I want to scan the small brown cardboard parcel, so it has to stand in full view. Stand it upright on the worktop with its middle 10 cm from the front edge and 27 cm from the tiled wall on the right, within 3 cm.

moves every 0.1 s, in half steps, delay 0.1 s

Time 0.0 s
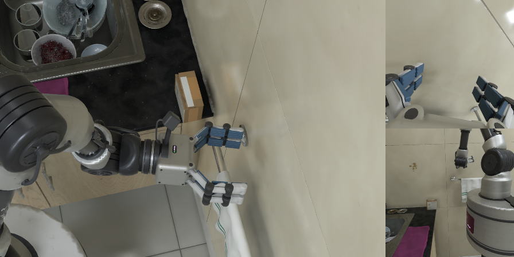C567 R536778348600507494497464407120e452696333

hold
R490498513501500501500
R476494532503500506500
R458496557503498511500
R445506578504498516500
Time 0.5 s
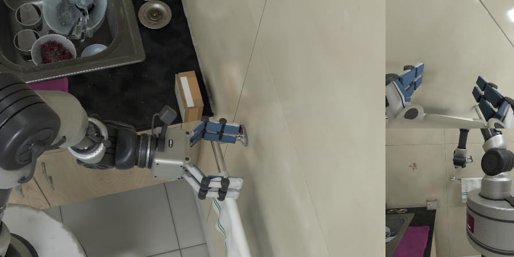C567 R534777351599508495498464407120e450695334

R439524590505498520500
R441540594507498521500
R444556594507496524500
R446564591507496527500
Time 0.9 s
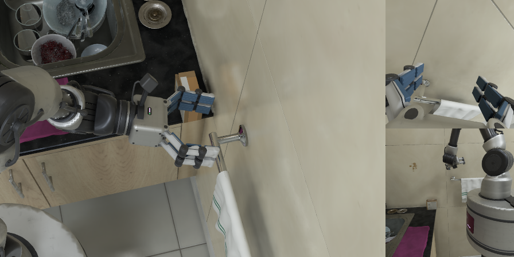C567 R523781367598520496503468405120e442694338

R451570587508496528500
R452574586509496530500
R455578583509496530500
R456582581509496530500
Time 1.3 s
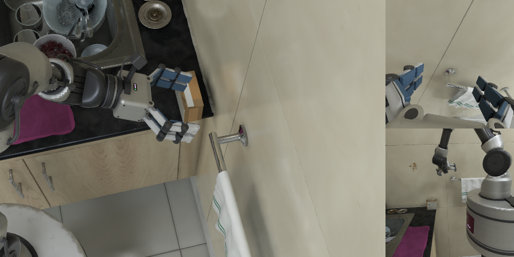C567 R512796386592540500511475404120e439698348

R462586579509496530500
R464590577509494530500
R466592574508494531500
R468594573509496530500
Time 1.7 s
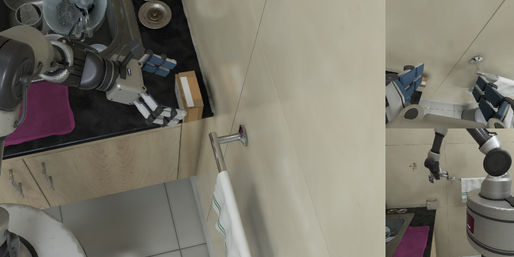C567 R505813402583556505517484403120e439705358

R472594572509496530500
R476596570510496527500
R482594565507496524500
R488592559507496521500
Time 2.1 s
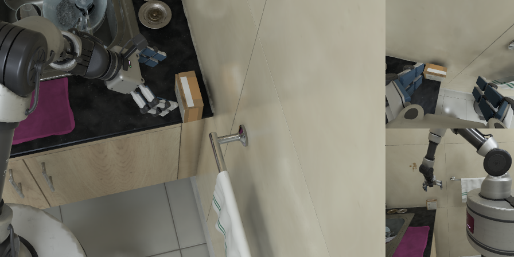C567 R499831416571570510521493402120e441715367

R495584549507496518500
R504572538505496514500
R510556527504498510500
R514542517503498509500
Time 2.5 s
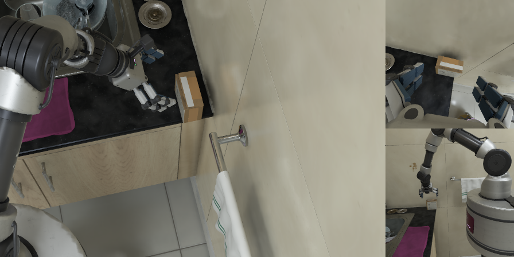C567 R498846424563577513523498403120e445726376

R513526510
hold
R503502500
hold
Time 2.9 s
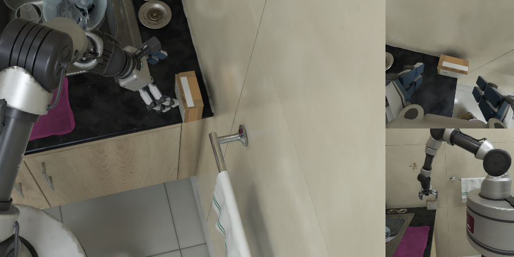C567 R500852427560579514524500403120e448731378

hold
R511520497500500503500
R523540495499500504500
R534560495498500507500
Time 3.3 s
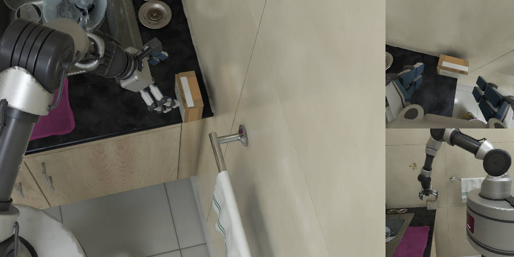C567 R501853427559579515524500403120e448731378

R538564499498500507500
R538562499
R535556502500500503500
R530546505
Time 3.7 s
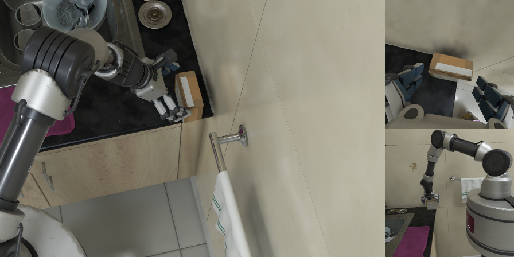C567 R509866426556582513523500403120e455741380

R525538506
R521530505
R515522504
R508512503
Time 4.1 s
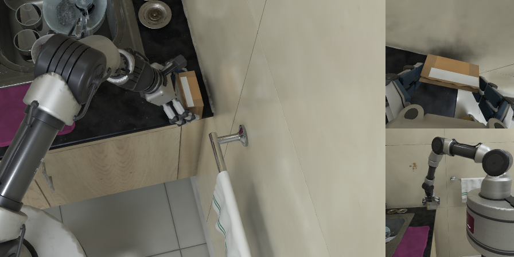C567 R514873427556582513523500403120e459749381

hold
hold
hold
R500500500500500500473
hold
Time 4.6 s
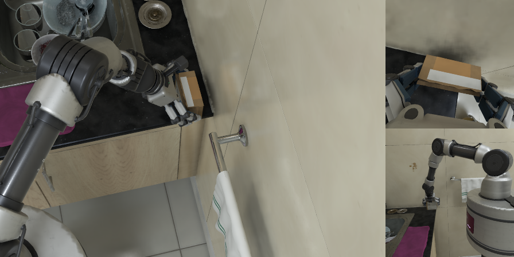C567 R514874427556582514524500403120e460751381

hold
hold
hold
hold
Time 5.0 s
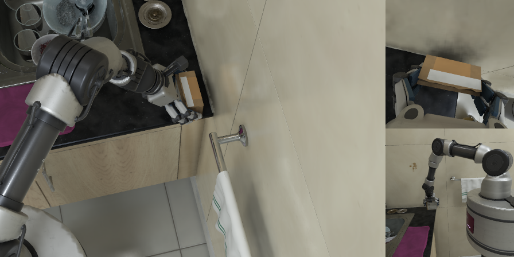C567 R514874427556582514524500403102e460751381

hold
hold
R500500500500500500493
R500500500500500500504
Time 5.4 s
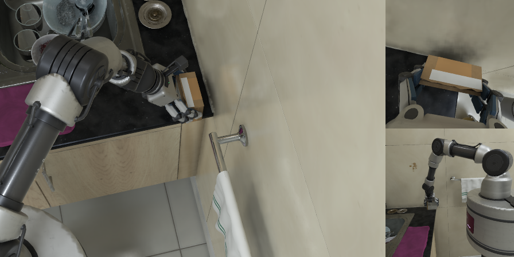C567 R514874427556582513524500403098e460751381

hold
hold
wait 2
R496478501
R490454501
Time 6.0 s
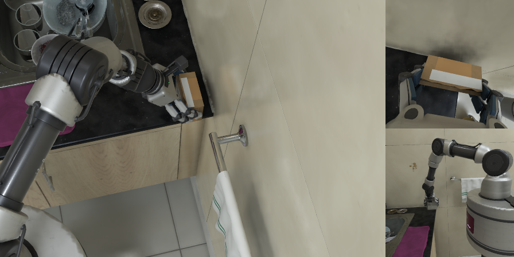C567 R514874427556582513524500403098e460751381

R480438503
R473446498
R479468498
R490486498
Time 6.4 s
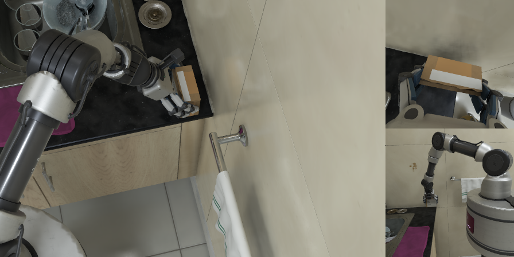C567 R512866427556582514524500403098e457742380

hold
R501500501
hold
R487498501500498500500
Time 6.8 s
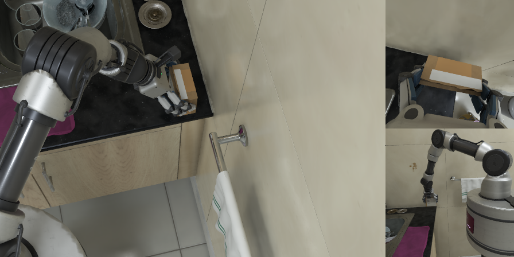C567 R510863427556582513524500403098e456740379

R462494501500496500500
R429492505500494500500
R402490506500490500500
R388494506500488500500
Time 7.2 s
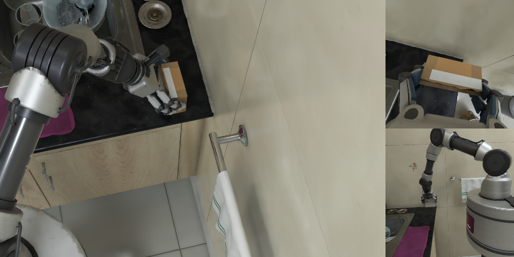C567 R501862428555582515526500404098e452738380

R384496504500486500500
R388502503500486500500
R395506504500486500500
R407512504499488501500
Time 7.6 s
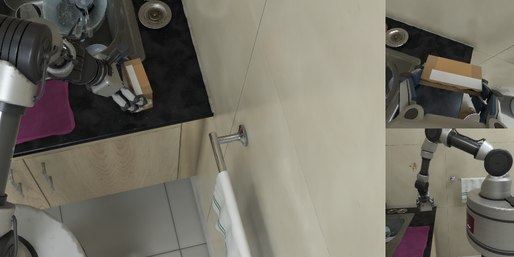C567 R481861428554582520534500406098e439734382

R418518505499490501500
R432528502499494501500
R446536502500496500500
R465538501
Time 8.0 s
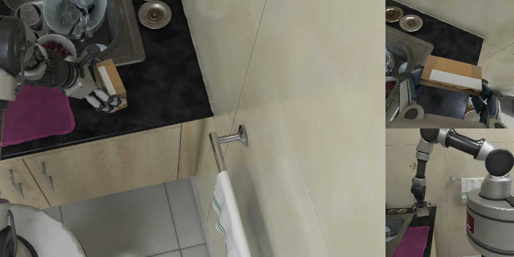C567 R465865429552582523541500409098e428736384

R482538501500498500500
R492534500
R496528501
R497518500
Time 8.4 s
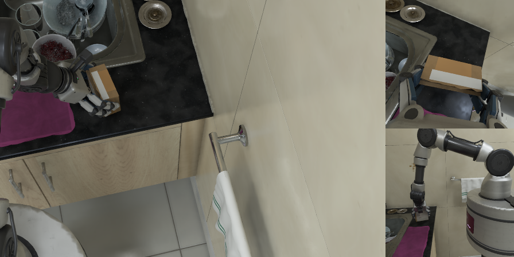C567 R460873429552582524541500409098e425742387

R500508500
hold
hold
hold
R500502500500500500522
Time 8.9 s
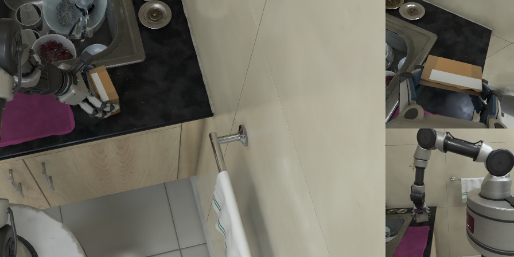C567 R459874430552582524542500409098e425744388

hold
hold
hold
hold
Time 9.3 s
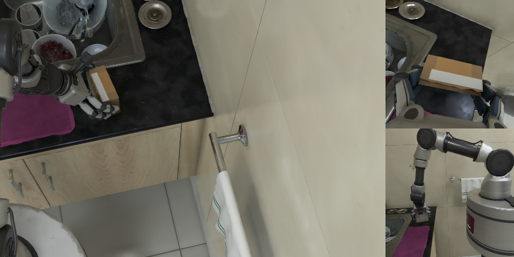C567 R460875430552582524542500409109e425744388

hold
R494490497
R485476493
R473456487
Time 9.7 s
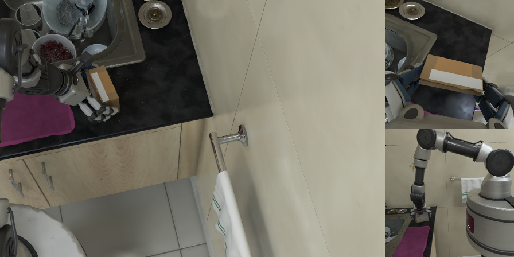C567 R459874429552582524542500409120e425744388

R464438480
R457424473
R455418463
R461418451
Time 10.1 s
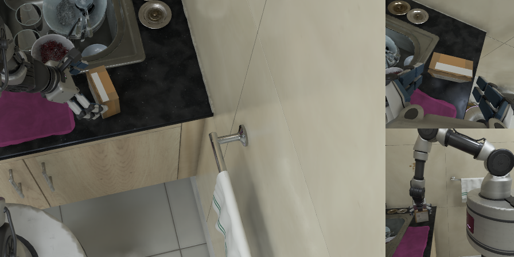C567 R453863426552582524542500409120e420733383

R471420442
R484430435
R494440433
R501456438
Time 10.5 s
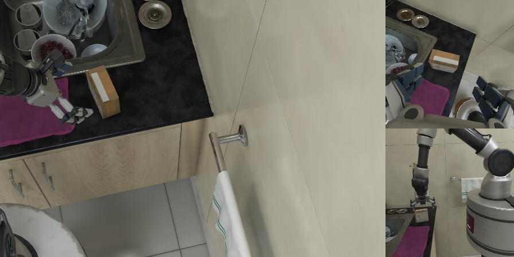C567 R447849417552582525542501409120e415718373

R505468451
R505482465
R503492483
hold
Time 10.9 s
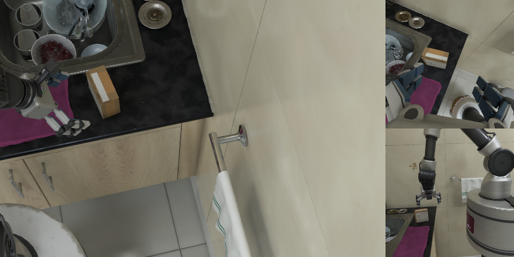C567 R447841406552582524542500409120e416710365

hold
hold
hold
hold
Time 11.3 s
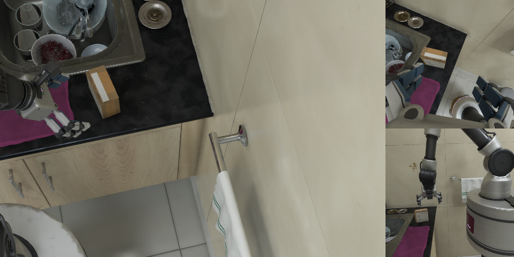C567 R447840405552582524542500409120e416709365

hold
hold
hold
hold
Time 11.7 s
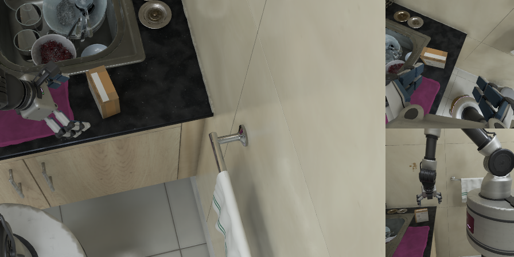C567 R447840405552582524542500409120e416709365

hold
hold
hold
hold
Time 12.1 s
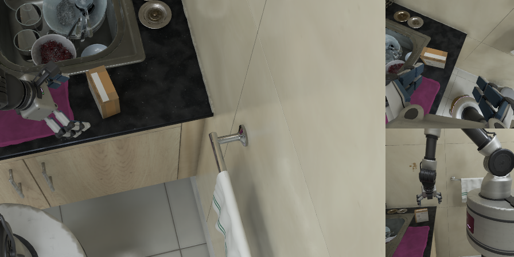C567 R447840405552582524542500409120e416709365

done
